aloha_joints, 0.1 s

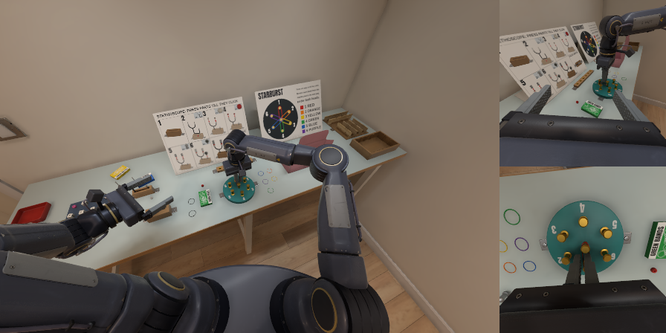R joints -1 73 58 72 108 -85 -137, 520 49 53, 0 0 -100, -37 93 0, 6. L joints 58 3 2 131 73 71 25, 367 300 204, 77 -59 -24, -63 -77 -12, 110. Torso joints 511. Base. Camera 51 1 672, 66 0 -75, -1 -100 0
[1.020, 0.047, 0.037, 2.290, 1.268, 1.246, 0.429, 1.00, -0.010, 1.280, 1.018, 1.255, 1.891, -1.486, -2.399, 0.05, 0.511, 0.000, 0.000, 0.000]

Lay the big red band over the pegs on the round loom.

[1.019, 0.047, 0.037, 2.290, 1.268, 1.246, 0.429, 1.00, -0.021, 1.257, 1.032, 1.241, 1.911, -1.515, -2.407, 0.07, 0.511, 0.000, 0.000, 0.000]
